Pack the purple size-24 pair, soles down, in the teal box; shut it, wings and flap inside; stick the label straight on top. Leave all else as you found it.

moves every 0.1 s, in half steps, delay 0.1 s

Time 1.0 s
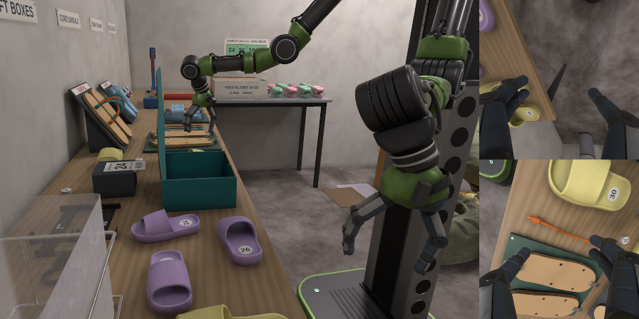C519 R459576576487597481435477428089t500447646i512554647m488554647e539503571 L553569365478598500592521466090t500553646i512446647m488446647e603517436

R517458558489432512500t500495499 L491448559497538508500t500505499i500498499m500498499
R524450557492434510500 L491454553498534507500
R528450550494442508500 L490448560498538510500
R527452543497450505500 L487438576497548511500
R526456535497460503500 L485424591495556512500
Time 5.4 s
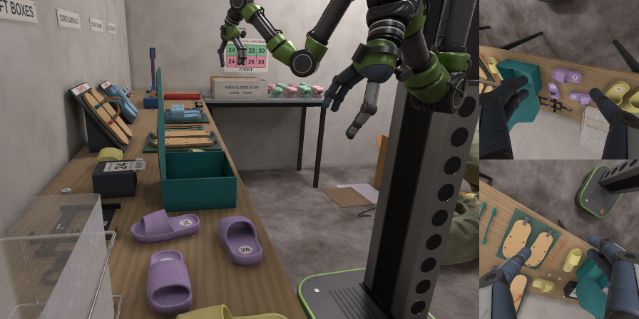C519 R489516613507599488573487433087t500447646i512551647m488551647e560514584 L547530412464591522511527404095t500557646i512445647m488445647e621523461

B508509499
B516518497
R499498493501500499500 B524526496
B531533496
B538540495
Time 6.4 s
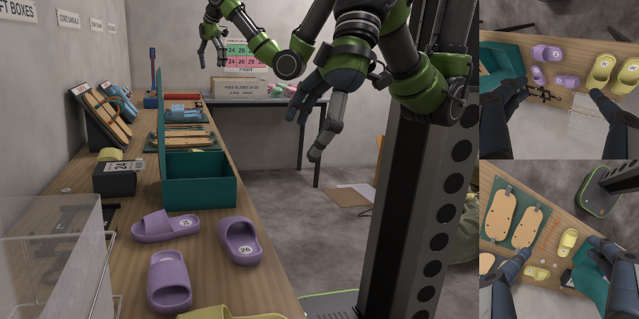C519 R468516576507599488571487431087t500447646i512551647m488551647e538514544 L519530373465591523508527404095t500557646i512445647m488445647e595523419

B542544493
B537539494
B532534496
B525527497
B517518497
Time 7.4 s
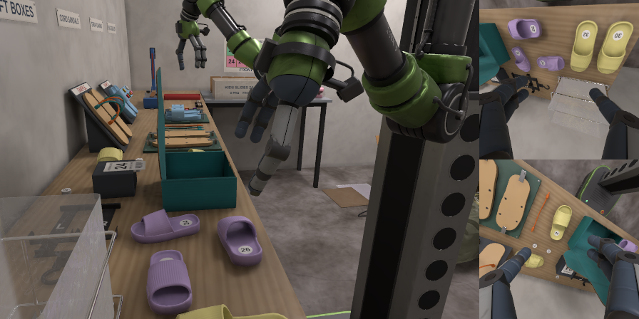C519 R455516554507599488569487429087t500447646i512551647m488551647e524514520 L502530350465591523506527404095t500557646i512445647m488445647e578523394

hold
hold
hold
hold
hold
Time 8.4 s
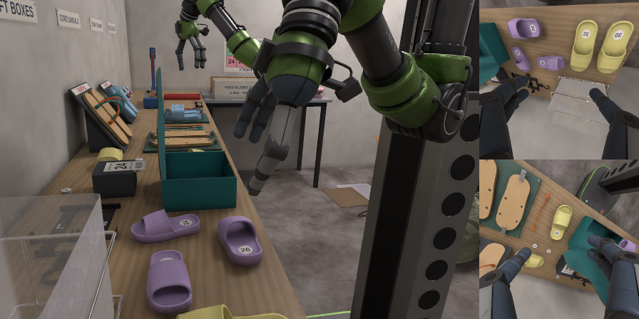C519 R454516553507599488569487429087t500447646i512551647m488551647e523514520 L501530349466591523506527404095t500557646i512445647m488445647e577523394

R514528447496492501500
R519544416491488502500
R524554395491484502500
R525560381491482502500
R525562375491480502500
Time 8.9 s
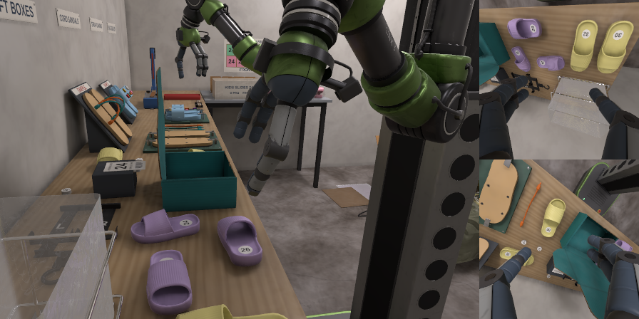C519 R457526535507599485576485437087t500447646i512551647m488551647e532518513 L501530349466591523506527404095t500557646i512445647m488445647e577523394

R524562374491480502500
R525562372491478502500
R527562374491478502500
R527560374491476502500
R529558377491476502500
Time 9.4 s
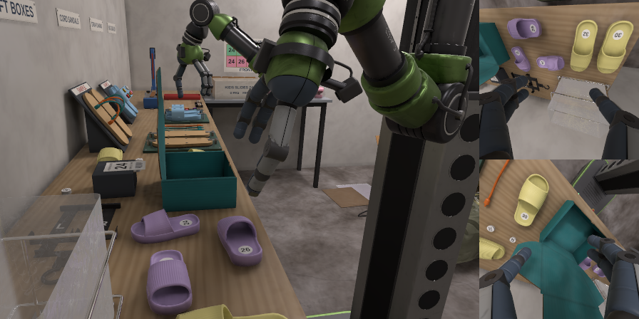C519 R462537512508598481584483448087t500447646i512551647m488551647e547522505 L501530349466591523506527404095t500557646i512445647m488445647e577523394

R529554383493476504500
R525546399494478503500
R523538415494480503500
R523536418494482503500
R525538411494480503500
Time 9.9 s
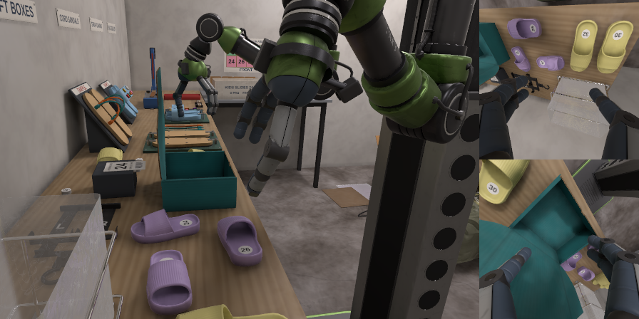C519 R467547490510597479591483463087t500447646i512551647m488551647e556523504 L501530349466591523506527404095t500557646i512445647m488445647e577523394

R528544397494476503500
R532546386493474504500
R530544390494474505500
R529540401494476505500
R524532414494478505500
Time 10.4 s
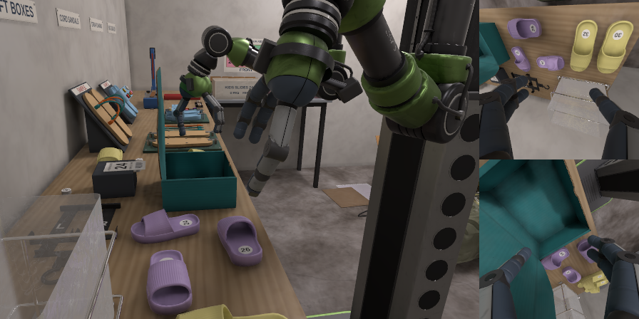C519 R472556469511597477597484480087t500447646i512551647m488551647e561523505 L501530349466591523506527404095t500557646i512445647m488445647e577523394

R521532419493480504500
R522534408493478504500
R523540391491476505500
R521542376490472507500
R518544371490472507500
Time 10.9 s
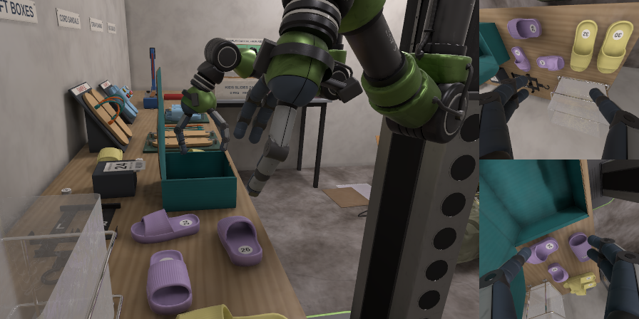C519 R475563451512596475599487495087t500447646i512551647m488551647e561523505 L501530349466591523506527404095t500557646i512445647m488445647e577523394

R513544368490472507500
R504544367490474507500
R495544365490476507500
R485542366488478508500
R473540368488480508500
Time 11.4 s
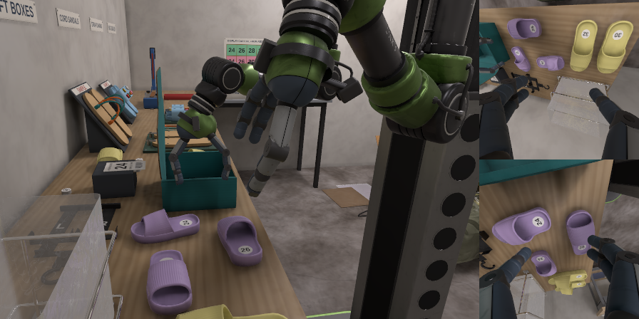C519 R475573422512595471599492515087t500447646i512551647m488551647e553522498 L501530349466591523506527404095t500557646i512445647m488445647e577523394

R463540372491482508500
R450538376491484508500
R440538382492486510500
R436532396494490508500
R441526413495492510500
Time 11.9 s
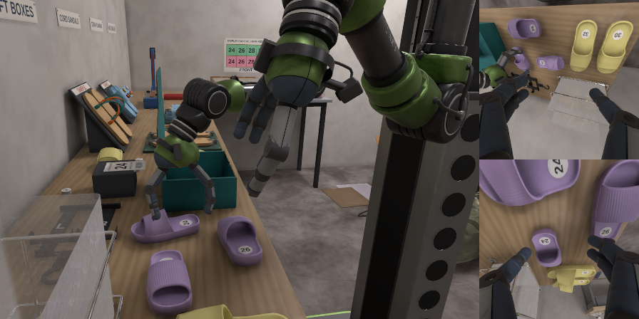C519 R465581398511594468597497525087t500447646i512551647m488551647e538518483 L501530349466591523506527404095t500557646i512445647m488445647e577523394

R458516444
hold
hold
hold
hold
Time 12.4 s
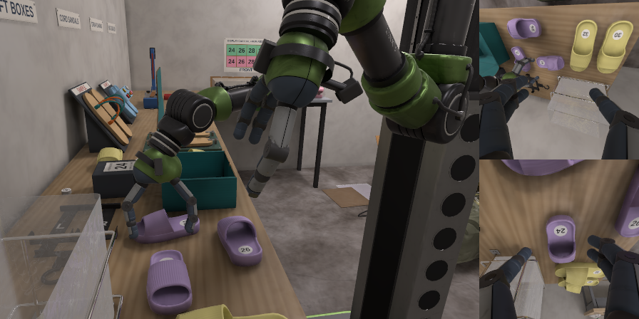C519 R461582393509594467596500526087t500447646i512551647m488551647e533515476 L501530349466591524506527404095t500557646i512445647m488445647e577523394

hold
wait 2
R500498503
R498498504
hold
hold
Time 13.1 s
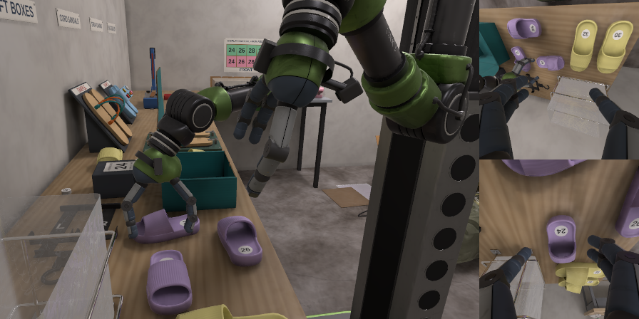C519 R460582393509594467596500526087t500447646i512551647m488551647e533514476 L501530349466591524506527404095t500557646i512445647m488445647e577523394

hold
R506526489
R514550477
R516570470500502500500
R514572468t500503500i500497500m500497500
R511568474t500511500i500489500m500489500
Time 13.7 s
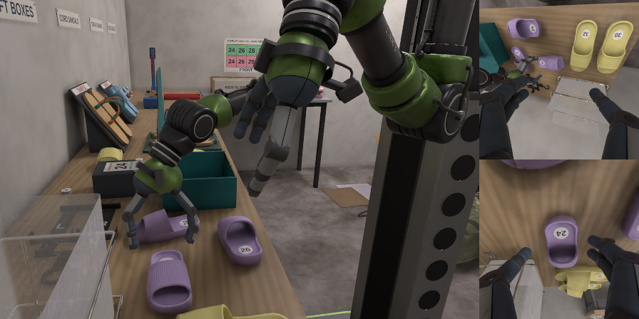C519 R462591389509594467597500526086t500448646i512551647m488551647e530512472 L501530349466591524506527404095t500557646i512445647m488445647e577523394

R510562478i500489500m500489500
R506542486t500511500i500489500m500489500
R505522493t500511500i500488500m500488500
R503508500t500502500i500499500m500499500
Rt500504499i500498499m500496499
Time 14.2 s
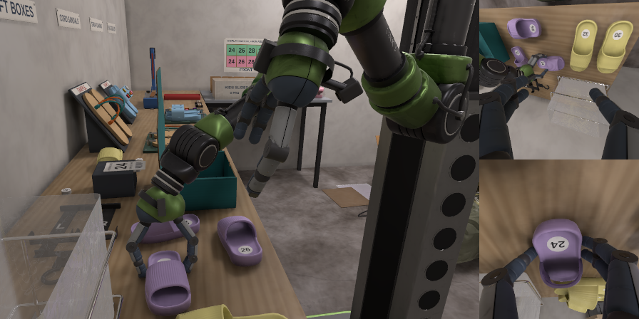C519 R463599385509594467597500526063t500459646i512539647m488540647e526508466 L501530349466591524506527404095t500557646i512445647m488445647e577523394

Rt500507498i500496499m500494499
Rm500493499
Rt500509499i500492500m500491500
hold
Ri500492500m500490500
Rt500508499m500490499
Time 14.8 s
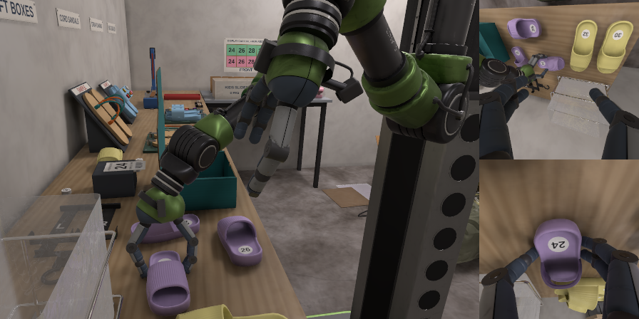C519 R463599385509594467597499526058t500463645i512538646m488538647e526508466 L501530349466591524506527404095t500557646i512445647m488445647e577523394

hold
Rt500508499i500492499
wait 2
R501474504t500508499i500492500m500490499
R501442504
R501408504499500499500
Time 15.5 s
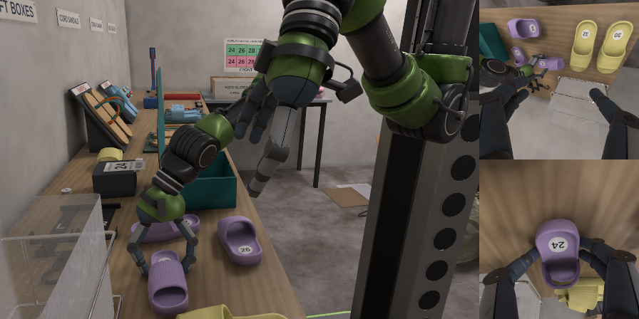C519 R463595385509594467597500525054t500464645i512534646m488536647e528509468 L501530348466591524506527404095t500557646i512445647m488445647e577523394

R500390506497502494500
R498390513498508480500
R496400517496516466500
R502416514502530458500t500509499i500494499m500492499
R512432505508542461500
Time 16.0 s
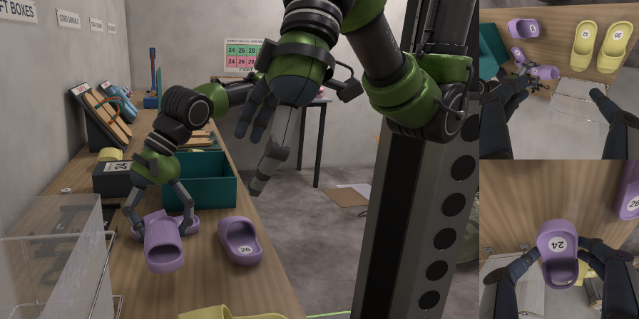C519 R463576387521591465597483515052t500465645i512533646m488535647e529511472 L501530349466591524506527404095t500557646i512445647m488445647e577523394

R533446492513548478500
R552460483517548498500
R558470478513540515500
R554480479512530522500
R536488486506518519500
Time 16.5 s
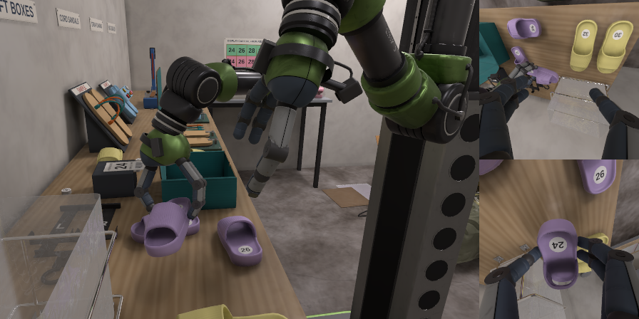C519 R471569384512594468598483487050t500466645i512533646m488534647e533512469 L501530348466591524506527404095t500557646i512445647m488445647e578523394

hold
Rt500508499i500494499m500491498
R501498501
hold
hold
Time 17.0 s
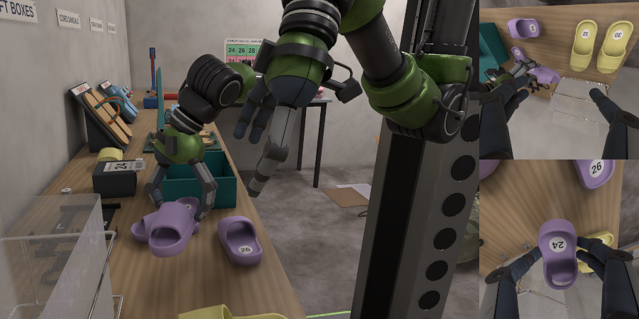C519 R472569383507595469598488483048t500467645i512532646m488533646e536513469 L501530349466591524506527404095t500557646i512445647m488445647e577523394

hold
hold
R505498503
Rt500506499i500496500m500493499
Rm500494499
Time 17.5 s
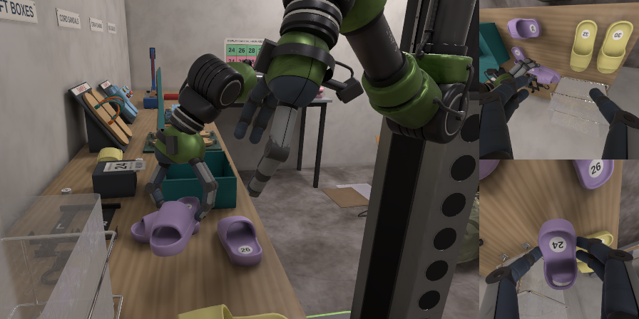C519 R473569383507595469598487483047t500467645i512531646m488532646e536513469 L501530349466591524506527404095t500557646i512445647m488445647e577523394

Rt500505499
hold
Ri500497500
Rm500495500
Rt500504500 B498498500
B493490500
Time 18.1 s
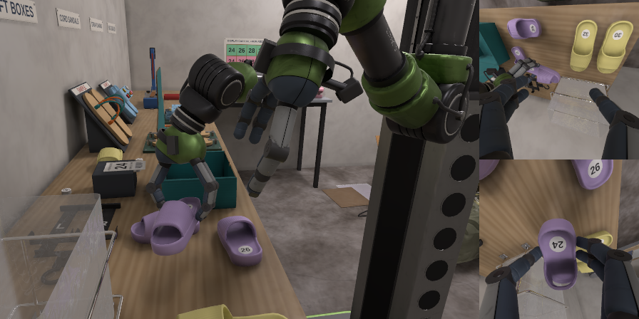C519 R473569383507595469598487483048t500467645i512531647m488533647e536513469 L501530349466591524506527404095t500557646i512445647m488445647e578523394

Rm500495499 B486479499
Ri500498500 B478468499
Rt500504499m500496499 B471459499
R505494512 B467452499
B464448499
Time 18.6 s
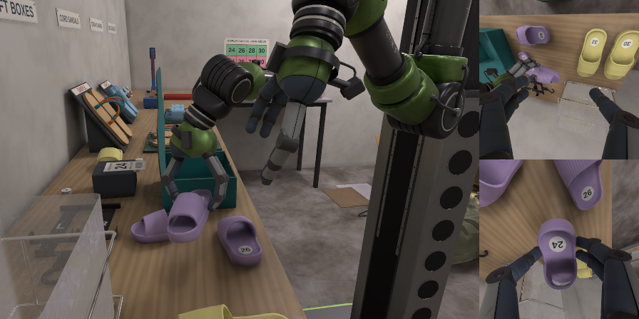C519 R482569403507595469598487483049t500466645i512532647m488533647e545513489 L510530368466591524506527404095t500557646i512445647m488445647e587523414

B463447499
Rm500495499 B463448499
Rt500505499i500497499 B466452498
B470458499
Rt500506499m500494499 B476466499
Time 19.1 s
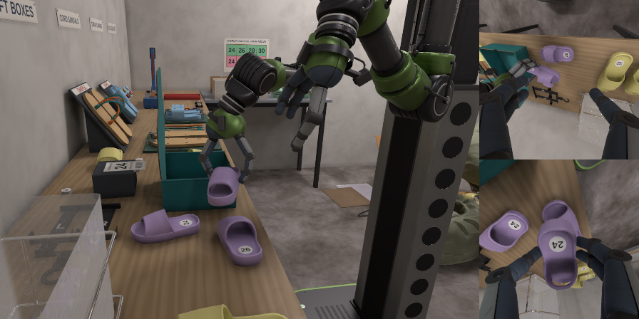C519 R494569431506595468598487483049t500466645i512532647m488533647e558513518 L521530396466591524505527404095t500557646i512445647m488445647e599523442

Ri500496499 B483475499
B490486499
hold
hold
hold
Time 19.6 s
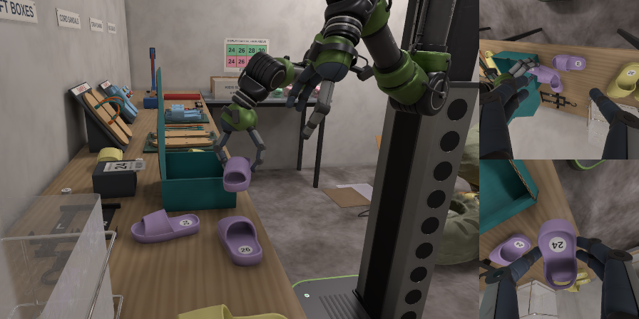C519 R498569441506595468598487482049t500466645i512531646m488533647e562513526 L526530406466591524505527404095t500557646i512445647m488445647e603523450

hold
hold
hold
hold
hold
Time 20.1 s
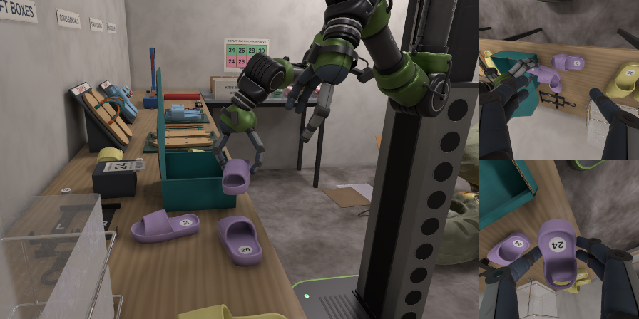C519 R498569441506595468598488483048t500466645i512531646m488533647e562513526 L526530406466591524505527404095t500557646i512445647m488445647e603523450

hold
R485494516500510497500
R470488538499520493500
R447482567498536489500
R432476586498546486500
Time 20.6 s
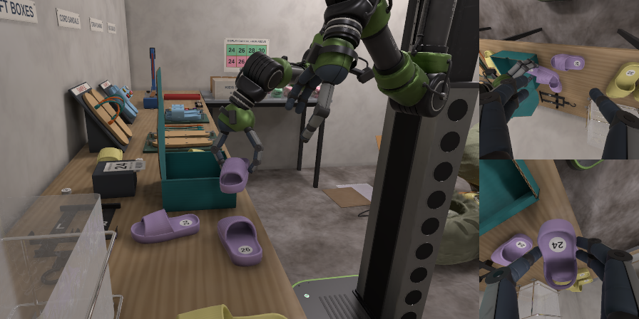C519 R496568443507595468596485477048t500466645i512531646m488533647e561513527 L526530405466591524505527404095t500557646i512445647m488445647e603523450

R424474601498556483500
R425474608501564483500
R439476609504568483500
R456480607509570486500
R473488605514570495500
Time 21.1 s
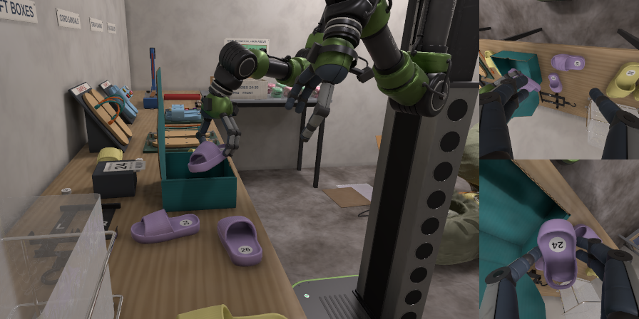C519 R481563465503594466574475437048t500466645i512531646m488533647e555513531 L526530405466591524505527404095t500557646i512445647m488445647e603523450

R485498603518568502500
R493512597522566513500
R495524593523564520500
R488536589523560525500
R478544584518554529500
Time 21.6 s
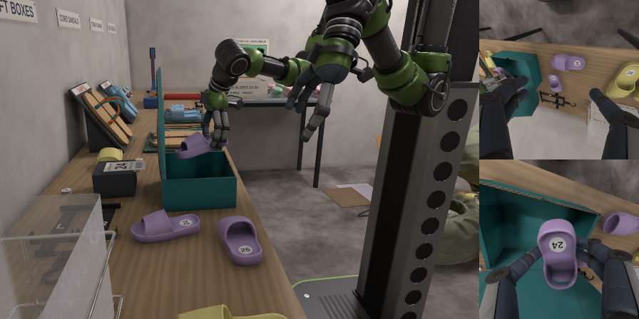C519 R478565482486597479543487411048t500466645i512531646m488533647e558515535 L526530405466591524505527404095t500557646i512445647m488445647e603523450

R473546572514546528500
R473540559510536523500
R481526539506522516500
L503498503
hold
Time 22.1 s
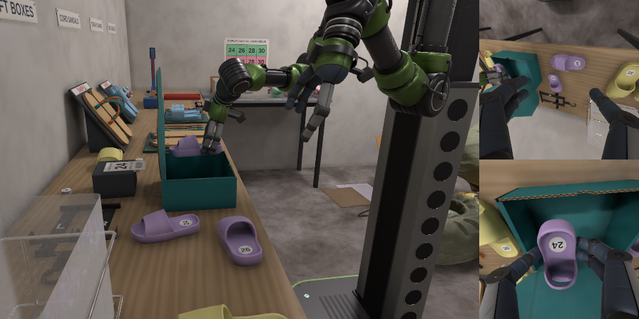C519 R472573495467594494518500402048t500466645i512531646m488533647e560516537 L526530405466591524505527404095t500557646i512445647m488445647e603523450

hold
hold
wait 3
R499498501
hold
hold
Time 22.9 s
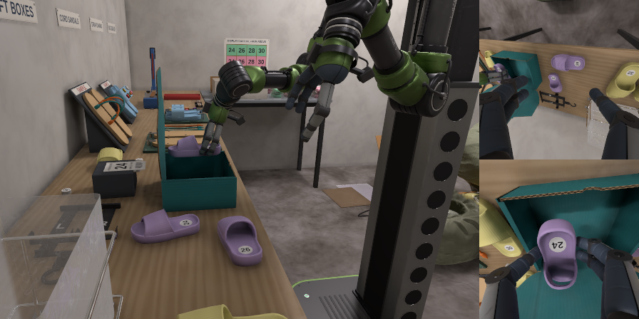C519 R472573495466594494518500402048t500466645i512531646m488533647e559516537 L526530406466591524505527404095t500557646i512445647m488445647e603523450

hold
hold
R505524503
R508550506
R508578506
R507590505
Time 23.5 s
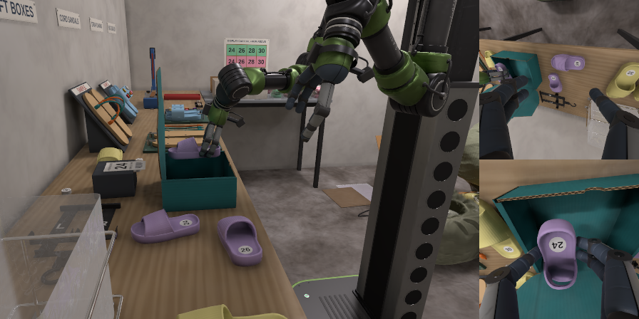C519 R472579495466594495518501402048t500466645i512531646m488533647e559516537 L526530405466591524505527404095t500557646i512445647m488445647e603523450

R504592502
R504588502
R501574501
R503558503t500504500i500498500m500495499
R503538503t500501500i500499500m500498500
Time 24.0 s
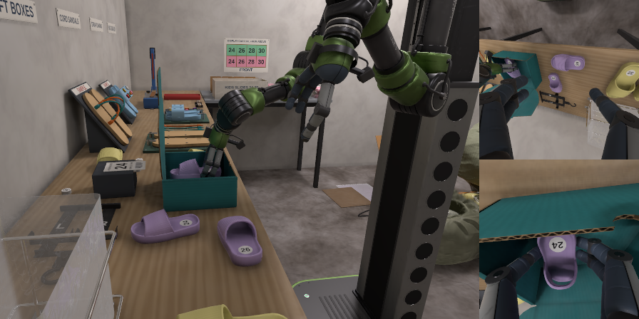C519 R473595495466594495518501402048t500466645i512531646m488533647e556514534 L526530405466591524505527404095t500557646i512445647m488445647e603523450

R501522501t500499500i500501500m500501500
Rt500498500i500502500m500502500
Rt500497500i500504500m500504500
Rt500496500i500505500m500505500
Rt500491500i500512501m500508500
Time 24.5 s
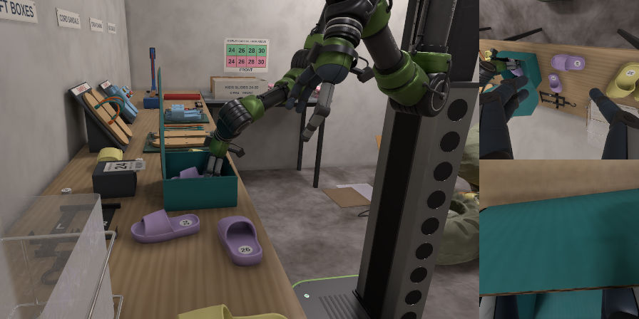C519 R473599495466594494518500402053t500464645i512533646m488535647e555513534 L526530406466591524505527404095t500557646i512445647m488445647e603523450

Rt500490500i500513501
Rt500491500i500514501
Rt500493499i500512500
hold
Ri500507500
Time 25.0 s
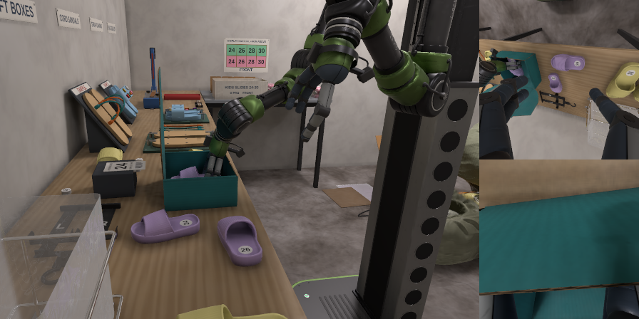C519 R473599495466594494518500402074t500453645i512545646m488542647e555513534 L526530405466591524505527404095t500557646i512445647m488445647e603523450

Rt500501500i500500501m500499500
R503484503t500506501i500495501m500496500 L488508505t500499500i500501500m500501500
R503454503t500510500i500492500m500494499 L468524510499498499500t500493501i500506501m500506501
R501418501t500510500i500491500m500493500 L442546517497496497500t500497500i500503500m500503500
R500388500t500499500i500500499m500503500 L421564525496494496500t500494500i500505500m500505500
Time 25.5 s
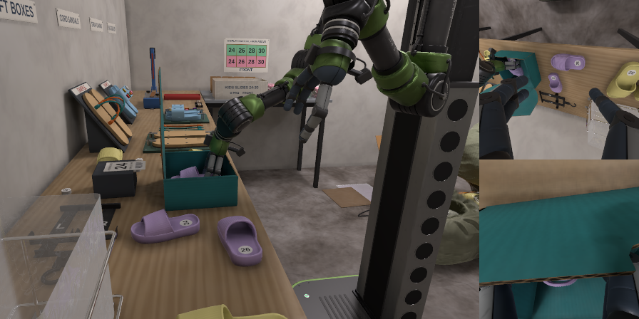C519 R473595496466594494518500402064t500459645i512541647m488538646e557515535 L523532406466591524506527404090t500554646i512447647m488447647e602523449

R500374508497502500500t500496500i500503500 L408576532493494495500t500487500i500511500m500511500
R499374523492508500500 L400582536493494495500t500498500i500502500m500502500
R494388554482518498500 L399584540493494495500t500504500i500497500m500497500
R488412589469530495500 L401586543490492495500
R482434621458540492500 L403586547490490495500
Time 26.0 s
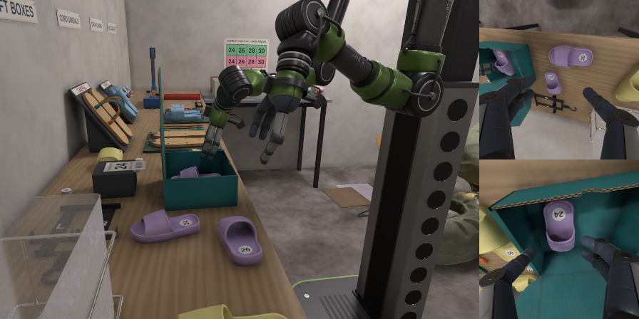C519 R472571502467594489510492401068t500457645i512542646m488542647e562518542 L503550412469593518512522403085t500551646i512450647m488450647e594522447

R478452638448544490500 L404588549488486495500
R478458643444544491500 L405588550486484496500
R477462639442540490500 L405588550485480498500
R478462622448536490500 L407588549482478500500
R482468602457528491500 L407590549479476503500
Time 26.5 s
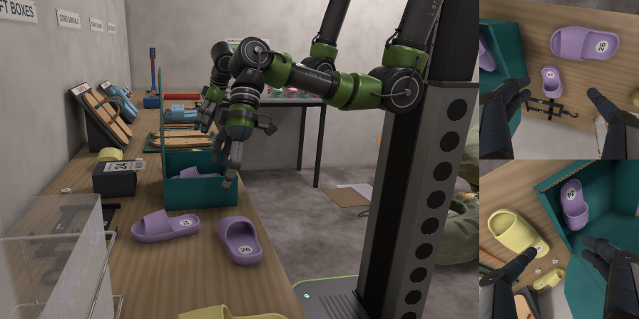C519 R467562528467588465481457412068t500457645i512542646m488542647e565520554 L483568422471596506523513404088t500553646i512449647m488449647e581519448

R486474571469520493500 L414586548477478504500
R492484542 L425576546477480507500
R498492518 L446556535481486506500
L471532521
hold
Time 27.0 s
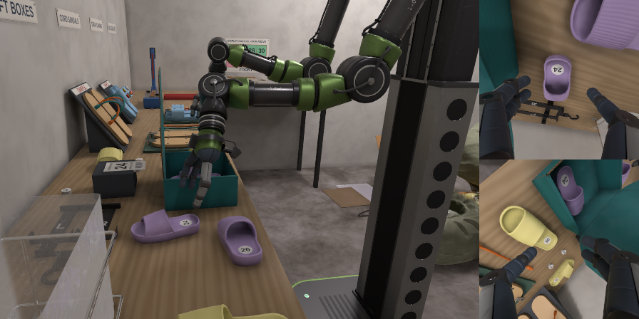C519 R465559537466583456472447420068t500457645i512542646m488542647e563520557 L469581429469594489535501406088t500553646i512449647m488449647e566514452

R504498499500500500500
hold
hold
hold
hold
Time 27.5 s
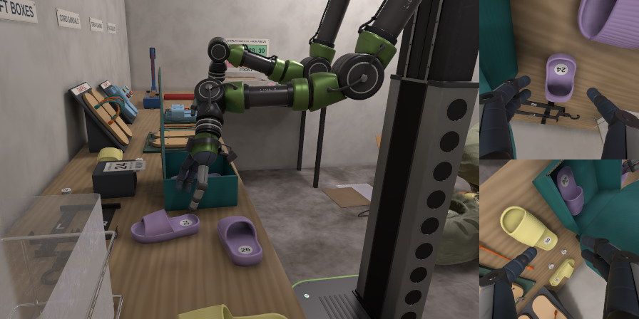C519 R465559537466583456472447420068t500457645i512542646m488542647e563520557 L468582430468594488535500406088t500553646i512449647m488449647e565514452

L500500500
R501500499
L500498500
hold
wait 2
L496526496
